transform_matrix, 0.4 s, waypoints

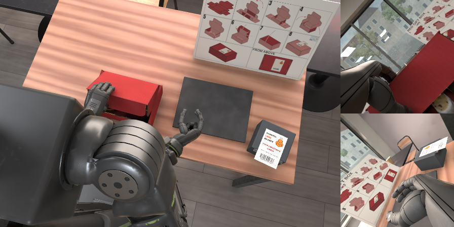R 305 -285 939, 97 19 -15, 16 -97 -19, 26, tips 13 20 104, 20 59 105, 5 59 105, -8 34 56, -18 33 50. L 301 -14 945, 55 0 -84, -83 15 -54, 49, tips 12 -3 105, 17 -65 105, 4 -64 105, -10 -62 102, -23 -63 92. Base. Camera 25 -288 1812, 29 7 -95, 22 -98 -1
right matrix: 0.184 0.159 0.970 0.305 -0.161 -0.969 0.189 -0.285 0.970 -0.191 -0.153 0.939; gripper: 0.026; thumb: 0.013 0.020 0.104; index: 0.020 0.059 0.105; middle: 0.005 0.059 0.105; ring: -0.008 0.034 0.056; little: -0.018 0.033 0.050
left matrix: -0.124 -0.826 0.550 0.301 -0.989 0.148 -0.002 -0.014 -0.079 -0.544 -0.835 0.945; gripper: 0.049; thumb: 0.012 -0.003 0.105; index: 0.017 -0.065 0.105; middle: 0.004 -0.064 0.105; ring: -0.010 -0.062 0.102; little: -0.023 -0.063 0.092
base: 0.000 0.000 0.000

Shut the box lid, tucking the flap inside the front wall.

right matrix: 0.184 0.157 0.970 0.306 -0.159 -0.969 0.187 -0.285 0.970 -0.189 -0.153 0.939; middle: 0.005 0.058 0.105; little: -0.017 0.033 0.050
left matrix: -0.129 -0.810 0.572 0.300 -0.989 0.150 -0.010 -0.015 -0.078 -0.567 -0.820 0.942; gripper: 0.034; thumb: 0.013 -0.009 0.105; index: 0.017 -0.062 0.104; middle: 0.004 -0.061 0.105; ring: -0.010 -0.060 0.102; little: -0.023 -0.060 0.092
